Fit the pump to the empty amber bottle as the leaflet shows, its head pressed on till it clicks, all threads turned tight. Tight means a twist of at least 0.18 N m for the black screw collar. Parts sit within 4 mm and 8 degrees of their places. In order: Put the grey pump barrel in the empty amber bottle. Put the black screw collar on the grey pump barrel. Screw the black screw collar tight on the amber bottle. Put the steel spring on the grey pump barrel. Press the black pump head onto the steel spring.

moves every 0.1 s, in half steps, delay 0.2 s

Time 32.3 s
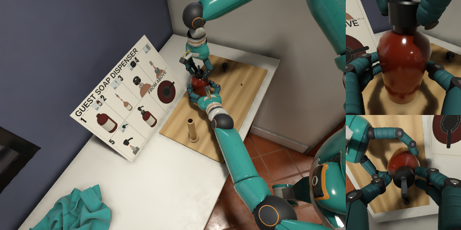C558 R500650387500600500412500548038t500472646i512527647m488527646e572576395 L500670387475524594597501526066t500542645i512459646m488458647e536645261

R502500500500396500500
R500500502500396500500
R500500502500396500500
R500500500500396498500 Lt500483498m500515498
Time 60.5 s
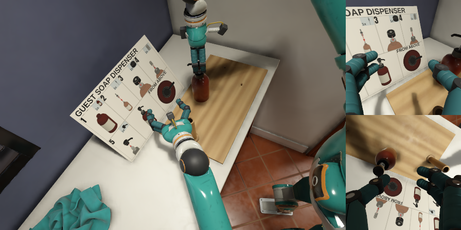C558 R501623370502600496494496400044t500469645i512530647m488530647e573568389 L469640343462524589592501539084t500551645i512450647m488450647e515639221

hold
hold
R500500500
hold
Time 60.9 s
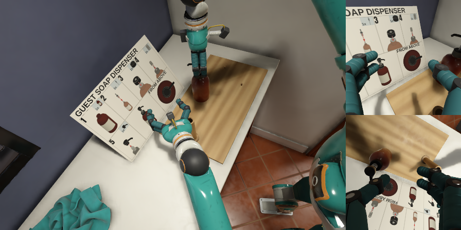C558 R501622367502600495494496400044t500469645i512530647m488530647e572567389 L469640343462524589592501539084t500551645i512450647m488450647e515639221

hold
hold
hold
hold
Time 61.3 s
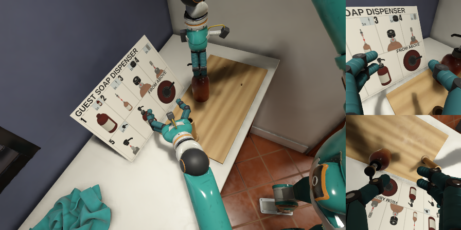C558 R501622367502600495494495400044t500469645i512530647m488530647e572567389 L469640343462524589592501539084t500551645i512450647m488450647e515639221

hold
hold
hold
hold
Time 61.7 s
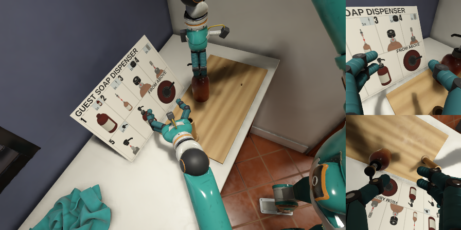C558 R501622367502600495494495400044t500469645i512530647m488530647e572567389 L469640343462524589592501539084t500551645i512450647m488450647e515639221

done
